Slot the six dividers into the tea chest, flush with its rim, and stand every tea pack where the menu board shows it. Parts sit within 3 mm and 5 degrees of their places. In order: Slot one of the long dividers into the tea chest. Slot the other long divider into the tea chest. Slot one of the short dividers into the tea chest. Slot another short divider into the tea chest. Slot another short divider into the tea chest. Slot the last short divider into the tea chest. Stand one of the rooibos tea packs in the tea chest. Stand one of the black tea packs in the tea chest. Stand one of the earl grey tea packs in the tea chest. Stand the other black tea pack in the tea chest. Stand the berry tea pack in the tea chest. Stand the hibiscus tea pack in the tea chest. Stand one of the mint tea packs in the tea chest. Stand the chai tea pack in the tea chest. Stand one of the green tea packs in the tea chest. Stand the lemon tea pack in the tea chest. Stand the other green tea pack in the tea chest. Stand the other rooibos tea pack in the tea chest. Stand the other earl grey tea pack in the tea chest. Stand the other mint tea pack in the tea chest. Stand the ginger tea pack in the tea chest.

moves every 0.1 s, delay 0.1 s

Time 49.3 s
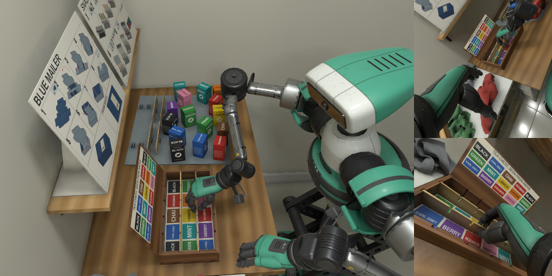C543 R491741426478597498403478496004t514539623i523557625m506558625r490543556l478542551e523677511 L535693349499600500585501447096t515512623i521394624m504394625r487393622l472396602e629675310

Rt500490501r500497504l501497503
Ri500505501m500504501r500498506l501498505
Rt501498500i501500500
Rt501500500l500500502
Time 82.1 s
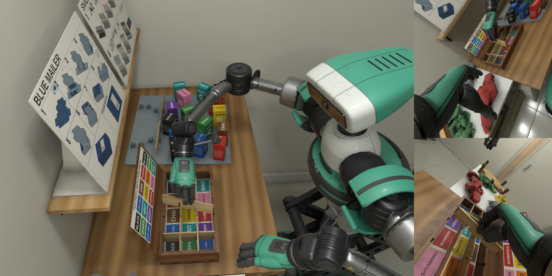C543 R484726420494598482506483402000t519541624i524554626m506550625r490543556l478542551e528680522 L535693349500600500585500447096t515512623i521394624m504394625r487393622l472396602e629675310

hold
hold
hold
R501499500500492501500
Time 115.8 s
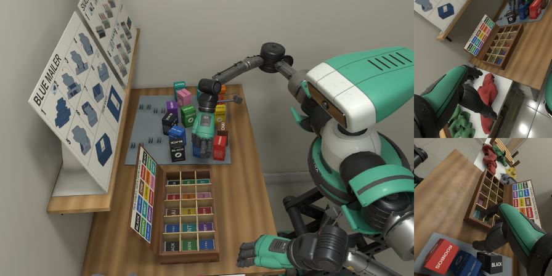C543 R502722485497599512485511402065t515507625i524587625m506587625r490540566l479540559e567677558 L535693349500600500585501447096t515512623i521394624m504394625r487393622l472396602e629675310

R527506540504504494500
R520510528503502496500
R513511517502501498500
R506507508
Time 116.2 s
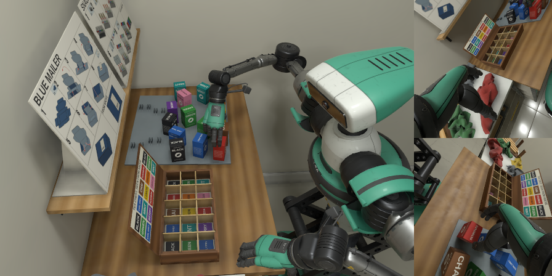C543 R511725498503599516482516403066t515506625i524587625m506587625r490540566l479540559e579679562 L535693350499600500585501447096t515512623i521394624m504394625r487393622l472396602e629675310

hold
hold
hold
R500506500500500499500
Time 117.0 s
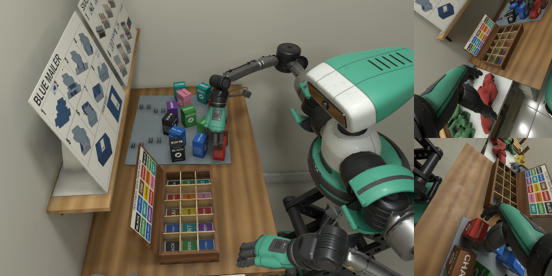C543 R512732498504599516482517403065t515506625i524586625m506587625r490540566l479540559e580680562 L535693349499600500585501447096t515512623i521394624m504394625r487393622l472396602e629675310

R500508500t501506500i500496500m500497500r500500498l500500499
Rt500503500i500498500r499500500l500499500
Rt500503500i500497500m500498500r499500500
R500500500m500498500r500500501l500500501
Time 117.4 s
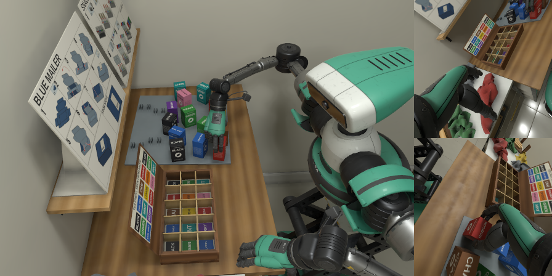C543 R512734498504599516482517403057t515511625i524582625m506584625r489540566l479539559e580680562 L535693349499600500585501447096t515512623i521394624m504394625r487393622l472396602e629675310

Rt500504500i500495500m500495500
Ri500495500m500495500
Rt500504500i500495500m500495500
Rt500501500i500499500m500499500
Rt500506499i500498500m500499499r500500499l501500498
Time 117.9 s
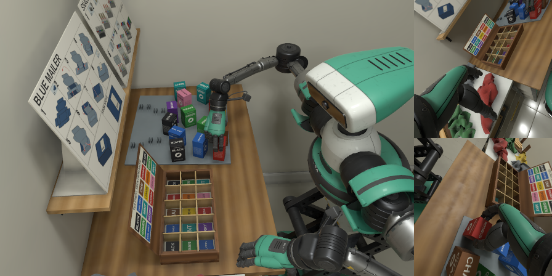C543 R512734498504599516482517403052t515512625i524579625m506579625r490540566l478539560e580680562 L535693349499600500585501447096t515512623i521394624m504394625r487393622l472396602e629675310

Rt501511499i499497500m500497499r500500497
Ri499496500l501500497
Rt501510499i499494499m500494499r500500497
Ri500493499r500500497l501500497
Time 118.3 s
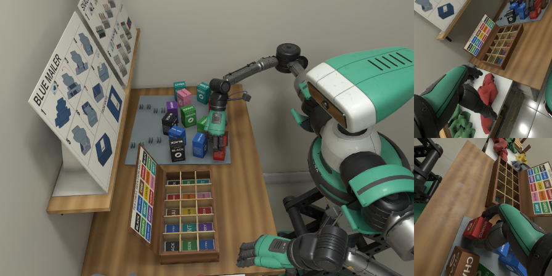C543 R512734498504599516482517403050t515514624i523579625m506579625r490540563l479539557e580680562 L535693349499600500585501447096t515512623i521394624m504394625r487393622l472396602e629675310

Rr500500497
Rt500510499r500500497l500500498
Rr500500497l500500498
R501498500
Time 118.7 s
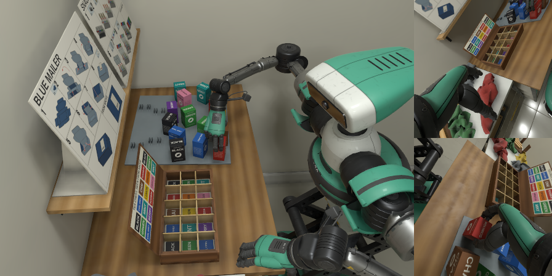C543 R512734498504599516482517403050t515514624i524578625m506579625r490540559l479539554e580680562 L535693349499600500585501447096t515512623i521394624m504394625r487393622l472396602e629675310

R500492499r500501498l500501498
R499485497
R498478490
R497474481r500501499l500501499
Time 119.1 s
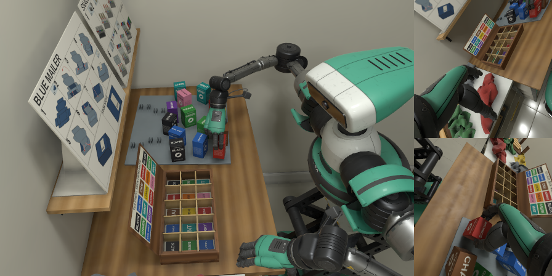C543 R511728496504599516482517403050t515514624i524578625m506579625r490541558l479540552e578679562 L535693350499600500585501447096t515512623i521394624m504394625r487393622l472396602e629675310

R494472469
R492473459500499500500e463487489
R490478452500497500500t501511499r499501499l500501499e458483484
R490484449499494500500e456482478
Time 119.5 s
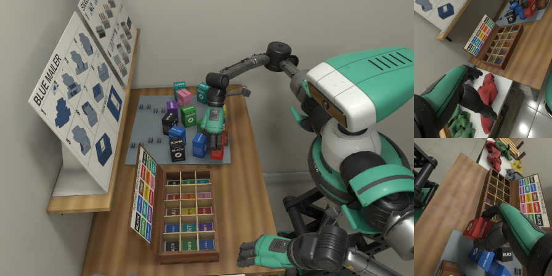C543 R508717480503599517484517403044t515517624i524576625m506576624r490542557l478541551e564674557 L535693350499600500585501447096t515512623i521394624m504394625r487393622l472396602e629675310

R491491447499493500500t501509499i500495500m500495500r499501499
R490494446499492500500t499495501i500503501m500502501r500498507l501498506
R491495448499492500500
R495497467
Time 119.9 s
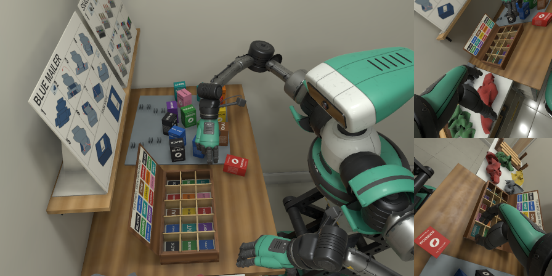C543 R503714457502599516495517402040t515520624i524575625m506575625r490540562l479540555e545669544 L535693349499600500585500447096t515512623i521394624m504394625r487393622l472396602e629675310

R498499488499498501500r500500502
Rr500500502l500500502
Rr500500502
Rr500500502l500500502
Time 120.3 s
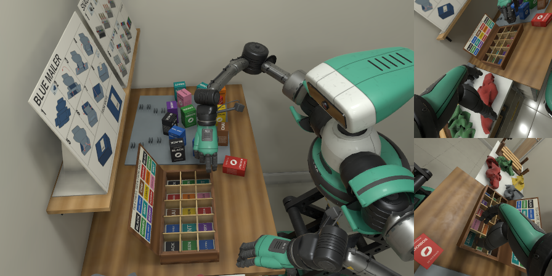C543 R503714454501599516497516401043t515518625i524576626m506576625r490540565l479540558e543668542 L535693350499600500585501447096t515512623i521394624m504394625r487393622l472396602e629675310

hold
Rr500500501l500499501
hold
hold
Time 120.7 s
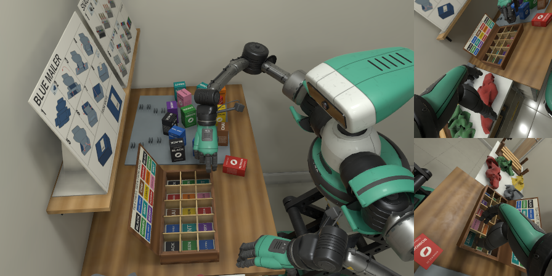C543 R503714454501599516497516401043t515518625i524576626m506576625r490540566l478539560e543668542 L535693349499600500585501447096t515512623i521394624m504394625r487393622l472396602e629675310

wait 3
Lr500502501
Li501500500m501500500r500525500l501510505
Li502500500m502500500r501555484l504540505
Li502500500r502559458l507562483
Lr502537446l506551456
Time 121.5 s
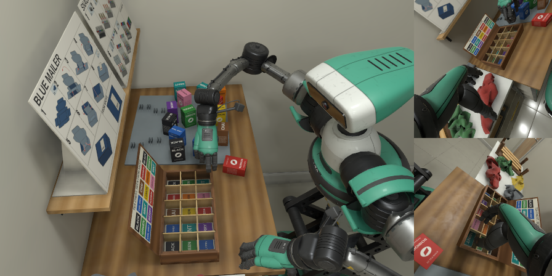C543 R503714454501599516497516401043t515518625i524576626m506576625r490540566l478539560e543668542 L535693349499600500585501447096t515512623i522395624m505394625r488437614l475425610e629675310

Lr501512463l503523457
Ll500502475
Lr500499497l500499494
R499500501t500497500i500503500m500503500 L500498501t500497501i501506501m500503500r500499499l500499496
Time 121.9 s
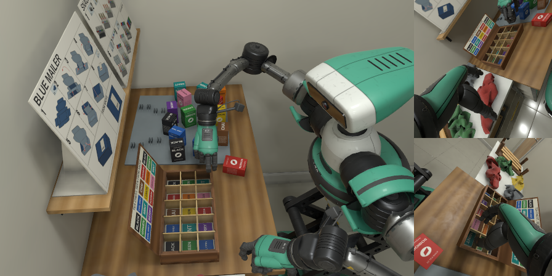C543 R503714454501599516497516401043t515518625i524576626m506576625r490540566l478539560e543668542 L535693349499600500585501447096t515512623i523394624m506394625r490460567l478462562e629675310

R497500506t500491500i500509500m500509500 L499492505t500491501i500512501m500509500
R493500514t500490500i500510500m500510500 L497485512t500489501i500514501m500512500
R486502526 L492480525500500501500t500488500i500511500m500512500
R480505538499502500500 L488480538t500494500i500504500m500505500
